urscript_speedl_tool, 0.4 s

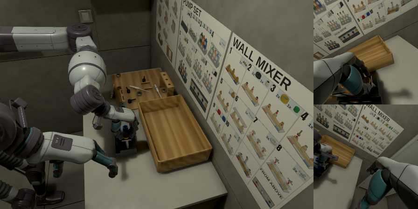R -183 501 264, 0 100 0, 99 0 11, 119, tips 21 -14 152, 30 130 154, 6 130 154. L -120 683 529, -2 100 -3, -88 -3 -48, 23, tips 22 -37 153, 34 -80 155, 9 -81 154. Camera 1711, 2 69 72, 100 -2 0

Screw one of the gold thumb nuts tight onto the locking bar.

speedl(in_tool([-0.001, 0.000, 0.000, 0.00, 0.00, 0.00]), a=5) # right
rq_move(0) # right
set_thumb([0.000, 0.000, 0.000]) # right
set_index([0.000, 0.000, 0.000]) # right
set_middle([0.000, 0.000, 0.000]) # right
speedl(in_tool([0.000, 0.001, 0.001, 0.01, 0.00, 0.77]), a=5) # left
rq_move(245) # left
set_thumb([0.001, -0.012, -0.004]) # left
set_index([0.000, 0.010, -0.004]) # left
set_middle([0.001, 0.007, -0.003]) # left
